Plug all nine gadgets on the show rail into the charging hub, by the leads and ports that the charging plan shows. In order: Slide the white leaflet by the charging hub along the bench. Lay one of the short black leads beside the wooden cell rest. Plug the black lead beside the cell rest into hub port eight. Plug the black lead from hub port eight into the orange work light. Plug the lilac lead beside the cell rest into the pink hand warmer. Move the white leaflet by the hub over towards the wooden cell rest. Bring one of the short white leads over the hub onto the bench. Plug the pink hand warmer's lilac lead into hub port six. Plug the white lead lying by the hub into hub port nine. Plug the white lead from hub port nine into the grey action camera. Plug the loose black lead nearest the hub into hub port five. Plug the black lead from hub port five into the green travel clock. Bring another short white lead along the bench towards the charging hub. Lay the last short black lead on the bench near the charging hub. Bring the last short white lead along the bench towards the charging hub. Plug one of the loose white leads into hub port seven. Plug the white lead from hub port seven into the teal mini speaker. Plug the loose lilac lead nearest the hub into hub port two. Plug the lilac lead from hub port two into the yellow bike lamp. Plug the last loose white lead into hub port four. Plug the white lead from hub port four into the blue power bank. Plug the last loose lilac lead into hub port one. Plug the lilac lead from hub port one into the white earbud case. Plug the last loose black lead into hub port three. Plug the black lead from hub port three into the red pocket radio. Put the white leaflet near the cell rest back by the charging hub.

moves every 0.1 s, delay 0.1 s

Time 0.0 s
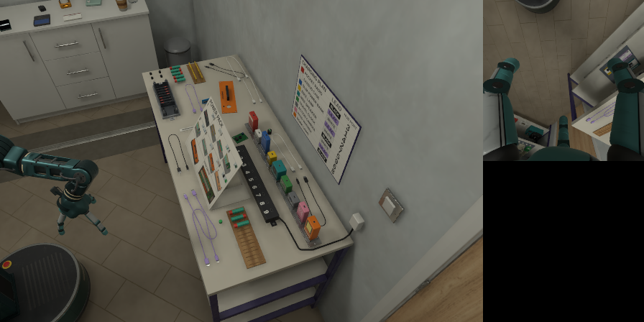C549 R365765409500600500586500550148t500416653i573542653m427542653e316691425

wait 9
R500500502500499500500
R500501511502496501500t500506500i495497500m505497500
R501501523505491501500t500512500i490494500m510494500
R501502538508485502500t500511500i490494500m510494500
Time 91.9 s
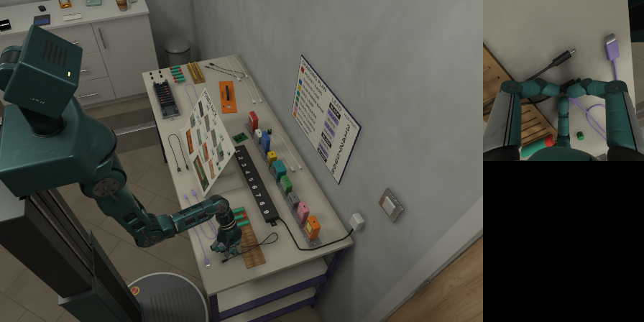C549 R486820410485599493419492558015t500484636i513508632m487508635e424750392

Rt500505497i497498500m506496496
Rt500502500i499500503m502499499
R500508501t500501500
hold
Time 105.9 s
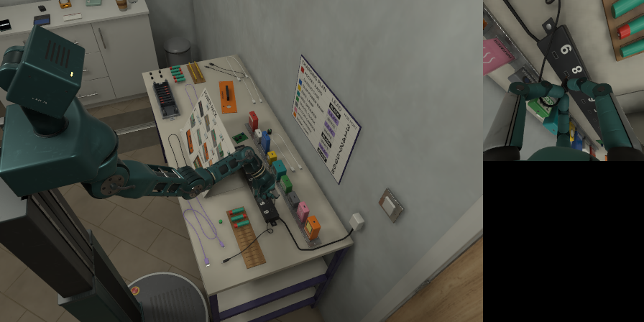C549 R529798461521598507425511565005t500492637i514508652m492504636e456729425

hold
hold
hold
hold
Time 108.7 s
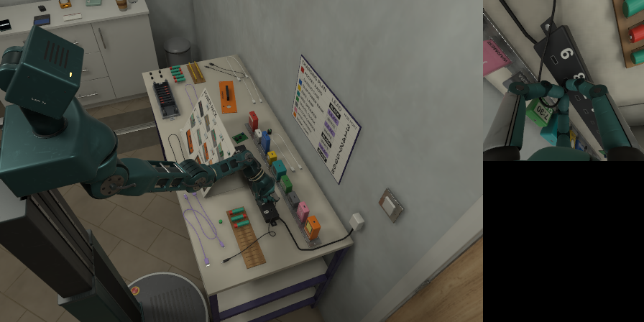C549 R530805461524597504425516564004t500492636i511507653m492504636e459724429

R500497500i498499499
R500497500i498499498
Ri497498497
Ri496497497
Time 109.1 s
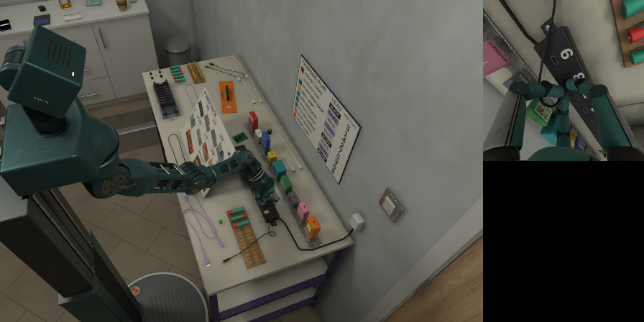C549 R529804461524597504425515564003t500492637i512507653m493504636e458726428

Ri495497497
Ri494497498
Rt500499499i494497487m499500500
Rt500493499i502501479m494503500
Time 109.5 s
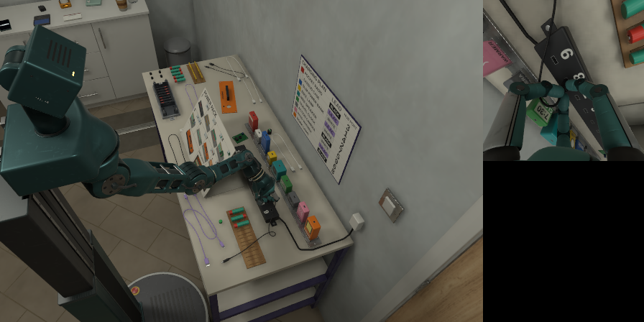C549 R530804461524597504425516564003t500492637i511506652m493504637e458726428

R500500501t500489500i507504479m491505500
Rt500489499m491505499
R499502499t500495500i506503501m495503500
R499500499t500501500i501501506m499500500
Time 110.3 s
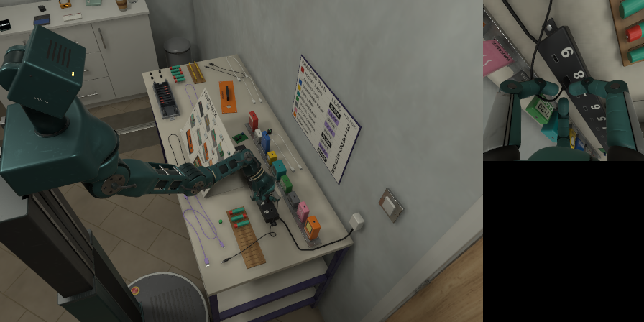C549 R529802461524597505425516564019t500483636i516509636m484509636e457727427

R493474499
R491469498
R492469498
R495480499
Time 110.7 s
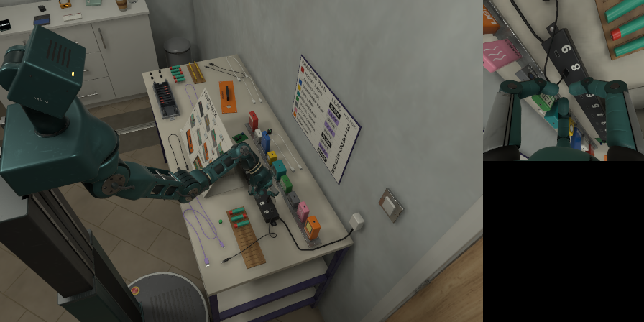C549 R526791460524597505425516564019t500483636i516509636m485509636e452732423

hold
R500499500
hold
hold
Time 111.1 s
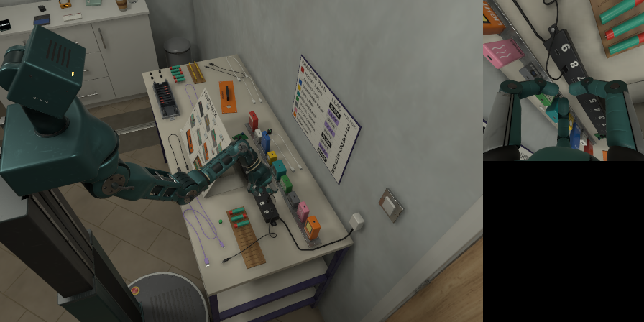C549 R525787460524597504425516564019t500483636i516509636m485509636e451733423

R496504491499500502500t500501500i499499500m501499500
R492509480498499504500t500502499i497499499m502499499
R486515468498498506500t500501500i499499500m501499500
R482517460497497508500
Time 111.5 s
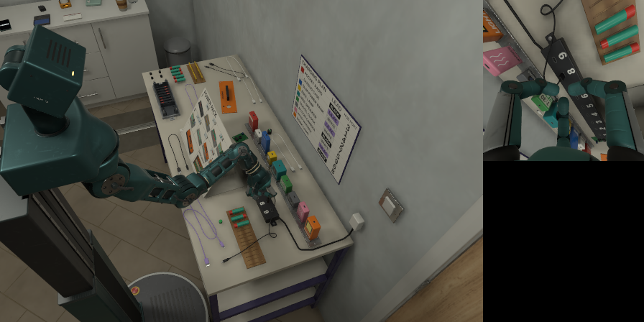C549 R523790455520598503424514563016t500484636i514508636m486508636e450735420

R479518455497497509500
R478517454497497509500
R477516455497497509500
R477515455497497509500
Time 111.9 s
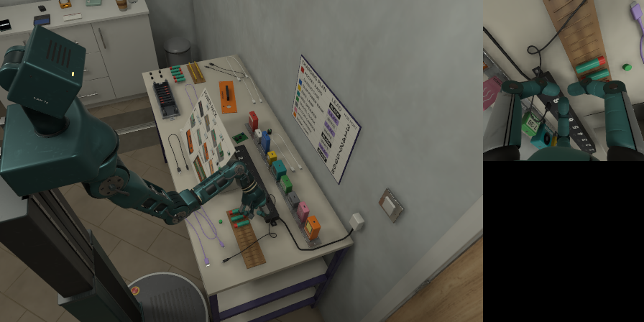C549 R514797436508600500420507560016t500484636i514508636m486508636e443742409

R476515455497498509500
R475514455497498509500
R474513456497497508500
R474511458497497507500
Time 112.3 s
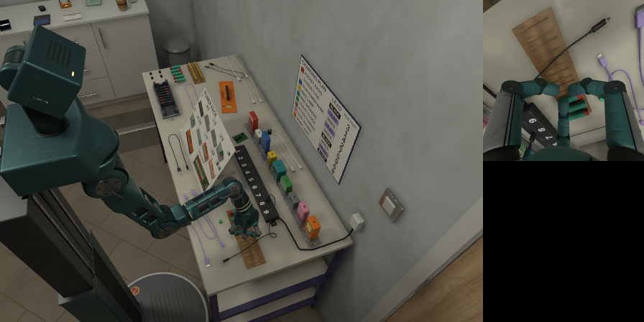C549 R503803418495600496418498556016t500484636i514508636m486508636e435747399

R476510463498498507500
R481507470498498506500
R486505478498498504500
R490504485
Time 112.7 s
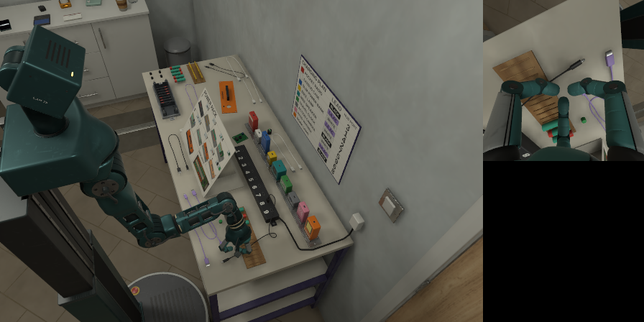C549 R494807403486599493416492554016t500484636i514508636m486508636e426750392

R494503491499500501500
R497501495
R499500499500500501500
hold
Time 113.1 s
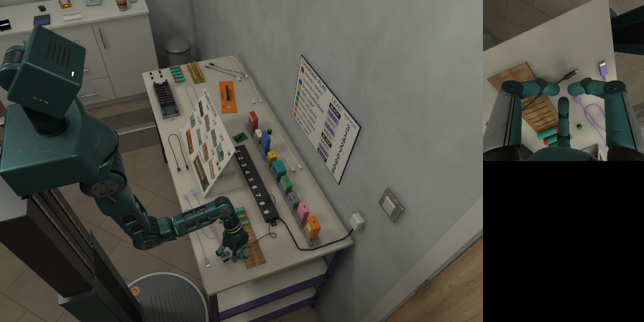C549 R491808399485599492416492553016t500484636i514508636m486508636e423750390

hold
hold
R496513499
R493525498500499500500
R493527498
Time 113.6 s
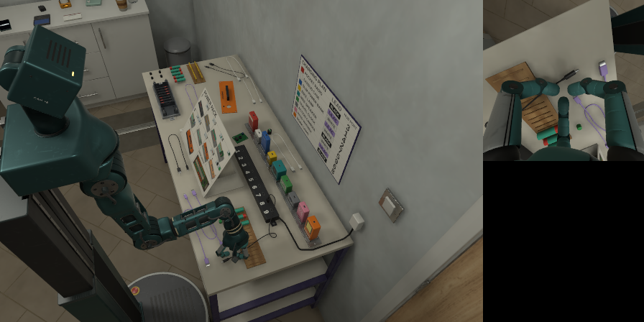C549 R491809400485598492416491553016t500484636i514508636m486508636e423750390

R497521499
R500514500
R501510500
R500509500
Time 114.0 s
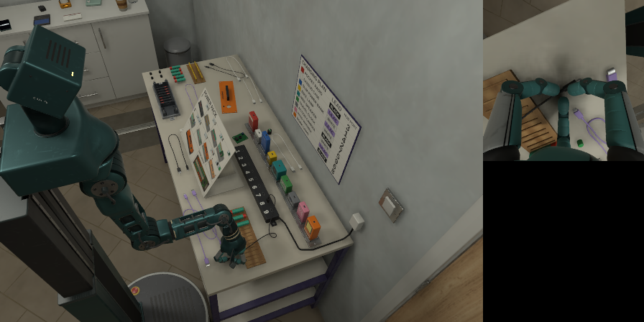C549 R489818399484598492415491552016t500484636i514508636m486508636e422750390

R500511500
R500511501i501501505
Ri502501507
Rt500501500i504502506m501499500
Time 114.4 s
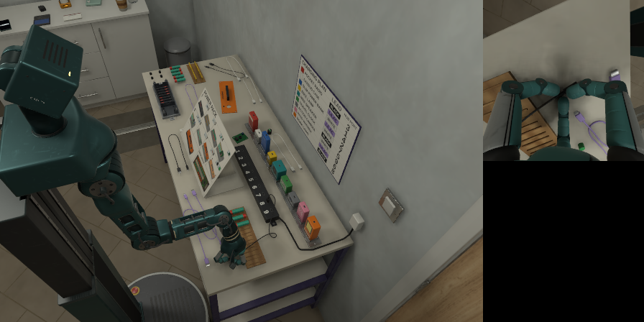C549 R489820399485599492415492552014t500484636i512507631m486508636e423750390

Rt500503499i501501504m504498498
Rt500504498i500500503m506497497
Rm505497497
Rt500507496i494496501m509495494
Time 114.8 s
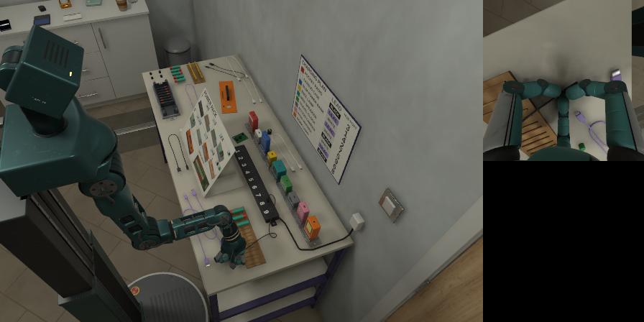C549 R489820399485598492415491552009t500487635i512507629m489506634e423750390

Rt500511492i488493496m514492488
Rt500513491i487492495m516491486
R500506500t500510494i491495499m514492490
Rt500508496i494497502m511494493
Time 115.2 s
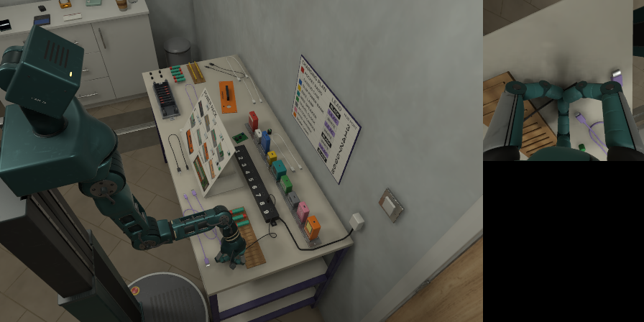C549 R489821399485599492415491552001t500490633i507504626m492505632e423750390

Rt500506497i497498503m508495494
R499502500t500504499i499499505m506497497
R499495500t500502500i502501506m503498499
R499489500t500501500i503502506m502499500
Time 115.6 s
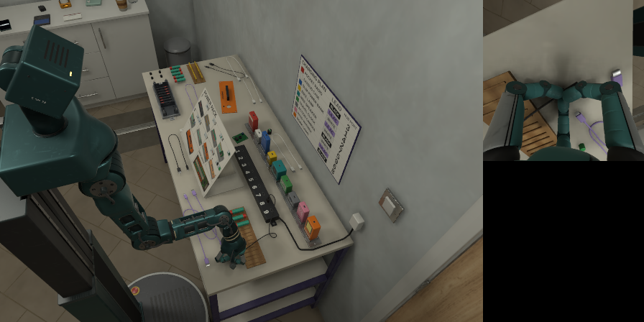C549 R489820399485599492415491552001t500490634i507504628m492505634e423750390

R500484500t500502499i501500503m503498498
R499479500t500503499i498499501m503498498
R499476500i497498499m504498498
R500479500t500501502i501500503m500500502
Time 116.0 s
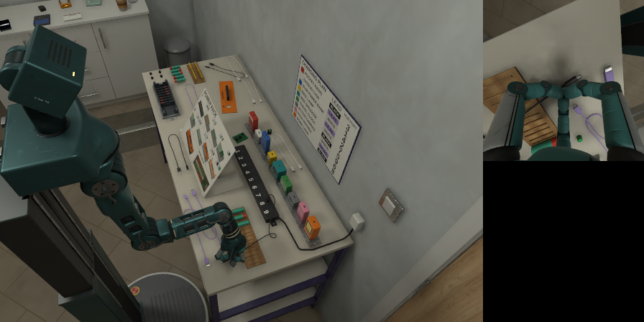C549 R489814399485599492415491552001t500492634i509505633m493504634e422750389

R501486500t500503502i499499503m502499502
R501492500i498499502
Rt500504500i496498501m503498500
Rt500502498i497498499m502499498
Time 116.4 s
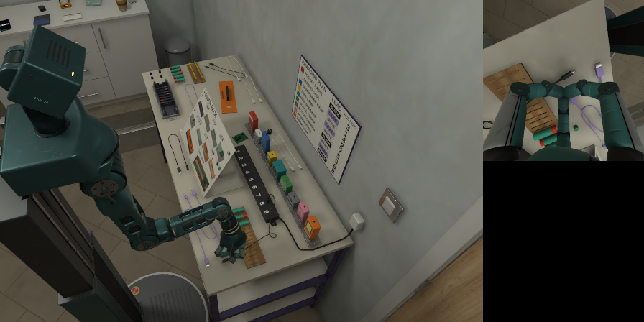C549 R489808399485599492415491552000t500493638i508505637m493504637e421750389

Rt500504497i497498497m504498497
hold
R503501502t500501498i499500498m501499498
R505501503t500495499i504502500m496502499
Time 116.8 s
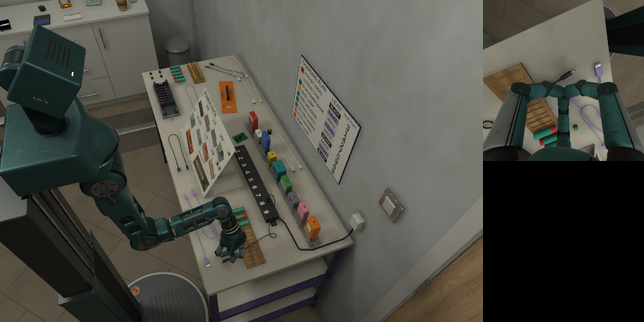C549 R489807399485598492415491552000t500493638i507504637m493504637e421750389

R504501503t500491499i506504500m493504499
hold
R500500500
hold
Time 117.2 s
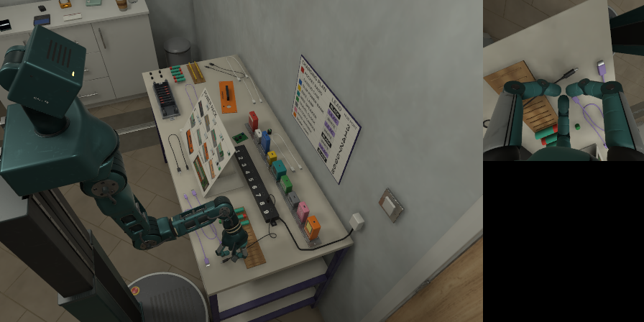C549 R491808400485598492415491552012t500485636i512507636m488507636e423750390

hold
hold
R497514498500498500500
R495526495500496500500
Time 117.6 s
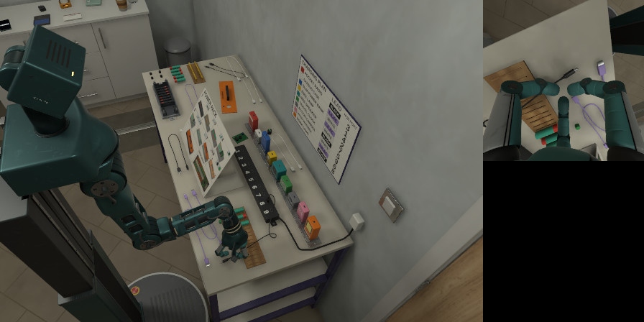C549 R491808400485599492415491552015t500484636i514508636m486508636e423750390

R495528496
R498520498
R500514500
R500510500
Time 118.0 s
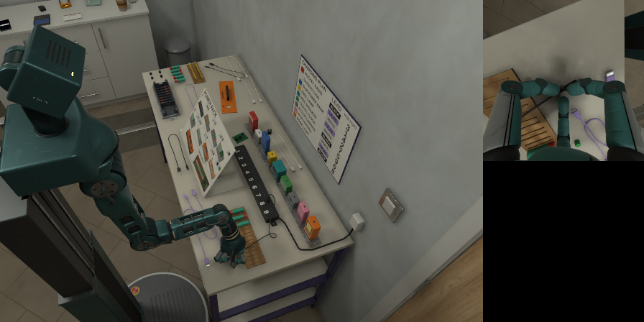C549 R489818398485598491414491549015t500484636i514508636m486508636e421750389

R500511501
R500514501i501501503
R500513501i502501506
Ri503502508
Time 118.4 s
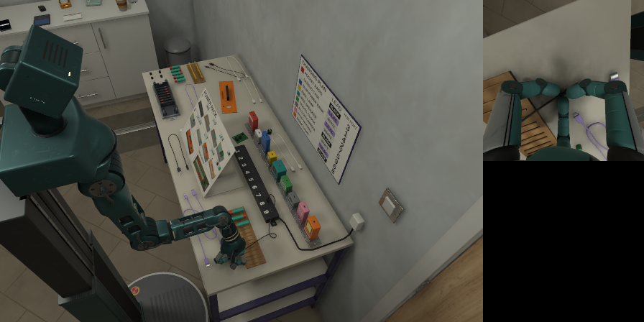C549 R489820398485599491413492549013t500485636i512507630m487508635e422750390

Rt500501500i504502506m501499500
Rt500502499i502501504m504498498
Rt500503498i500500503m505497497
Rt500504498i497498503m506497497
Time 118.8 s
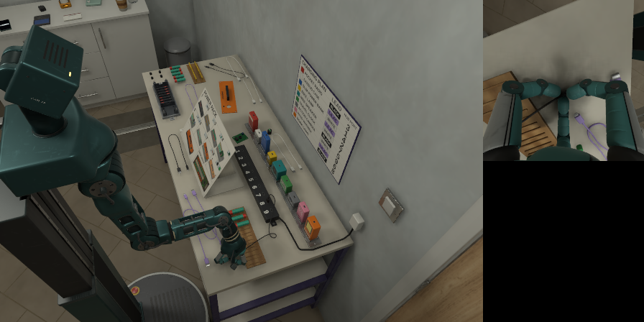C549 R489820398486599491413492549011t500487634i513507629m489506634e422750390

Rt500507497i493496501m509495494
R499510501t500503499i496498504m505497497
Rt500499501i500500506m502499499
R499507500t500498502i504502508m500500501
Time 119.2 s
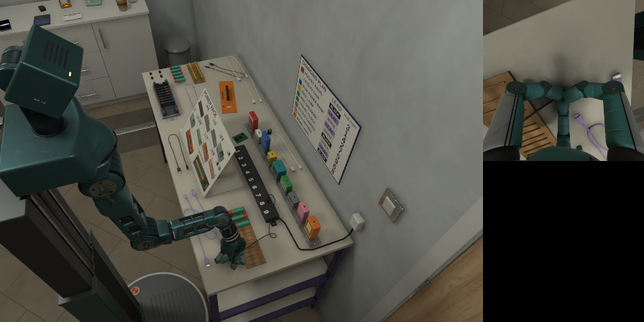C549 R489821399485599491413492549003t500491632i509505626m491505632e422750390

R499501500
R499493500t500499502
R499487500t500500501i503502507
R499482500t500501500i500500503m502499500
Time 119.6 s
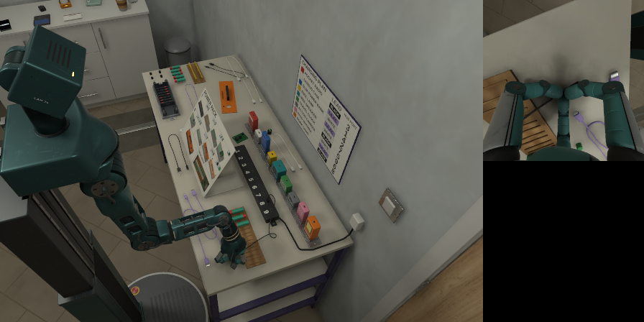C549 R489819399485598491414491549006t500489634i511506632m491505633e422751389

R499478500t500502499i497499499m503498499
R499476500t500500502i501500502m499501503
R500481500t500502502i498499502m501499503
R500489500t500503502i499499503
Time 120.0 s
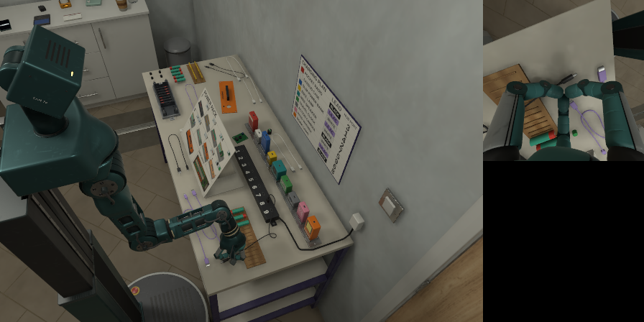C549 R489810399485599492414491549004t500490635i511506634m492505635e421751389

Rt500504501i497498501m503498501
R500499500t500504500i496498500m504498500
Rt500499499i499499500m499500499
R502499501t500492499i505503500m494503499
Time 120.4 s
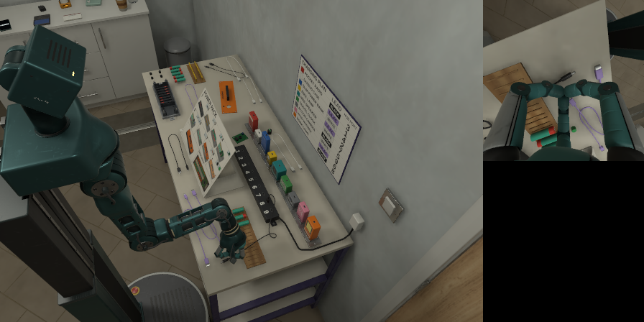C549 R489808399485598491414491549001t500492638i508505637m493504638e420751389

R504499503t500491500m493504499
R504499504t500493500i505503500
hold
hold
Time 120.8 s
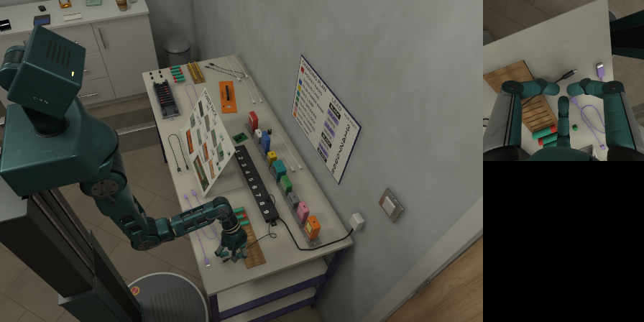C549 R490807400485598491414491549015t500484637i513508637m486508637e422750390

R500500499
hold
hold
hold
R498514499
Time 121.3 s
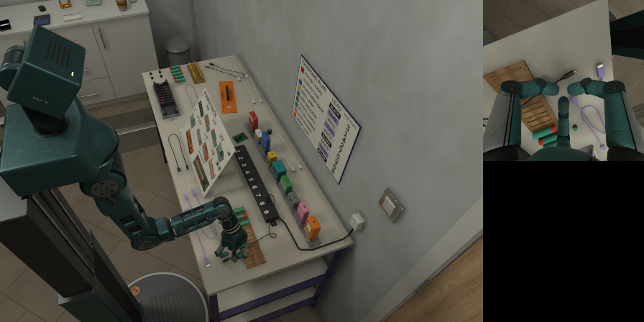C549 R490807400485598491414491549016t500483637i514508637m486508637e422750390

R496526497500501500500
R495528497
R498521499
R500514500
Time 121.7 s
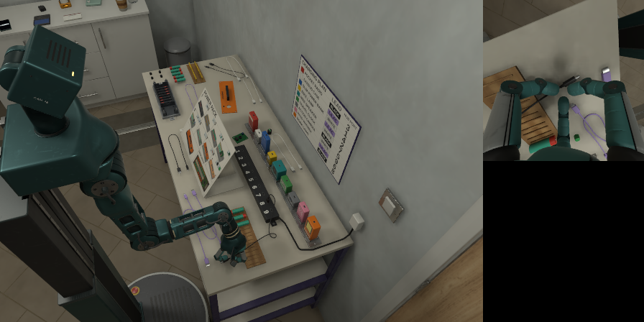C549 R489815399485598492414491550016t500483637i514508637m486508637e421750389

R501510501
R500509501
R500510501
R500509501500500500500i502501505
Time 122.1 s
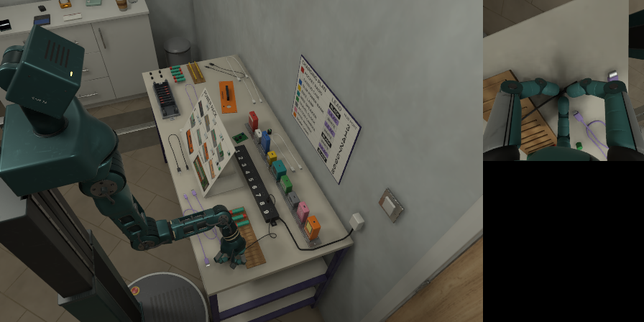C549 R489819399485598491414491550015t500483637i513507633m486508637e422750390

Ri503502507
Ri504502508
Ri504502509
Ri505503510
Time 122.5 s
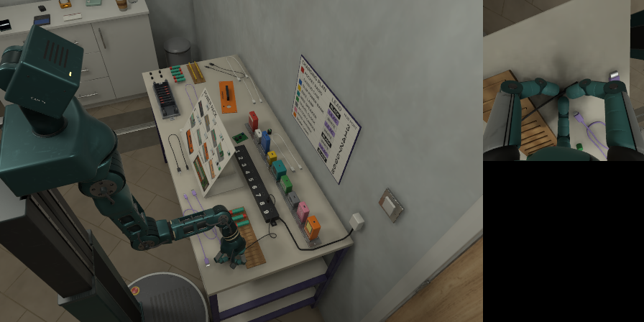C549 R489820399485598491414492550014t500483637i512507631m486508636e422750390

Rt500502500i506503509m501499500
R499508500t500505500i501500506m504498500
Rt500505500i500500505
Rt500505500m504497500
Rt500505500m504498500
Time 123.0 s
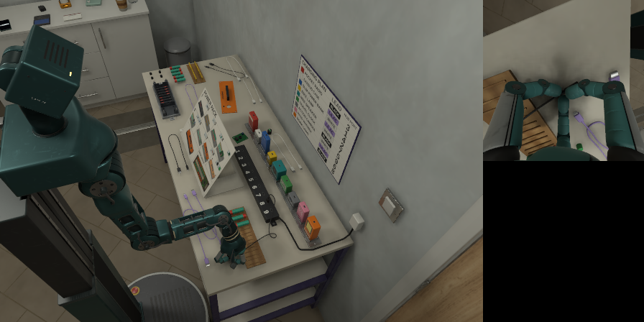C549 R489820399485598491414492550008t500488637i510506631m489506636e422750390

R500508500t500505500m504498500
Rt500499500i501501506m504498500
Rt500499500m499500500
hold
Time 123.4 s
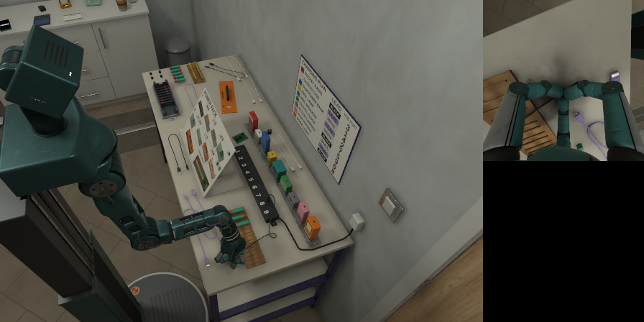C549 R489820399485599491414492550003t500490637i509505630m492505637e422750390

R499508500i501501506
Rt500501499i504502506m502499499
Rt500504498i502501504m505497497
hold
Rt500503498
hold
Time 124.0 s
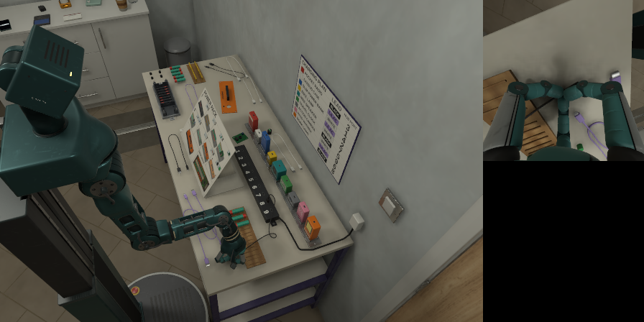C549 R489820399486599491414492550002t500491636i508505629m492505636e422750390

R499503500
R499497500
R499490500
R499484500
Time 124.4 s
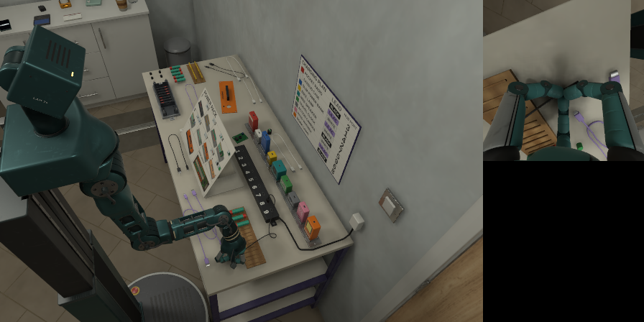C549 R489819399485598491414491550002t500491636i509505632m492504636e422750390

R499479500t500503498i500500501m505497497
R499476500t500504498i499499500m505497496
R500480500t500505497i498499499m506496495
R501486500i497498499m507496495
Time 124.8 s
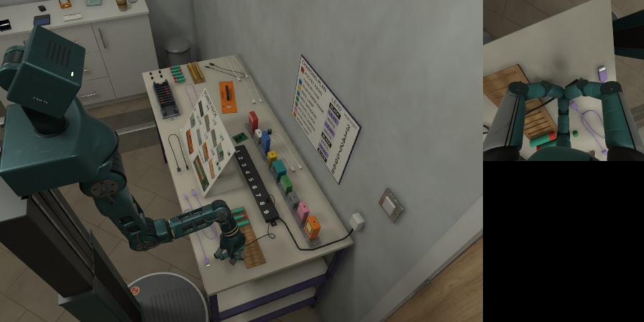C549 R489810399485599491414492550002t500491636i509505633m493504636e421751389

R501493500t500506496i497498498m508495494
R501496500
Rt500507496i496498498m509495493
Rt500508495i495497497m510494492
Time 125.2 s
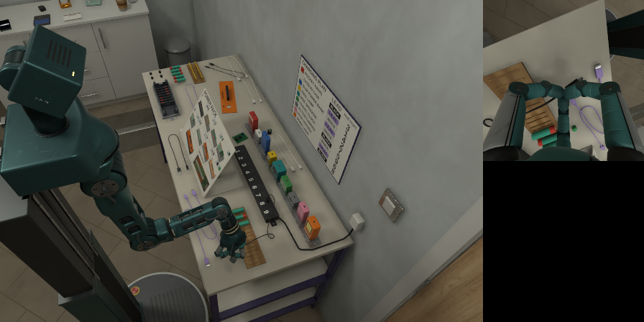C549 R489807399485598491414491550001t500492636i508504633m493504636e421750389

hold
Rt500509494i494497496m512493491
Ri493496501m512493490
Ri503502506
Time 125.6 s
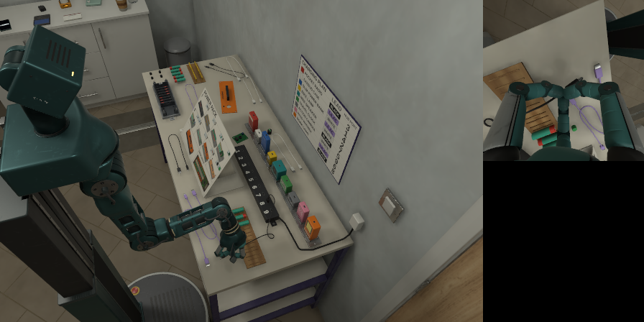C549 R489807399485598491414491550000t500492636i507504633m493504637e421750389

Ri504502506
Rt500509493i508504507
Ri509505508
Ri510506508
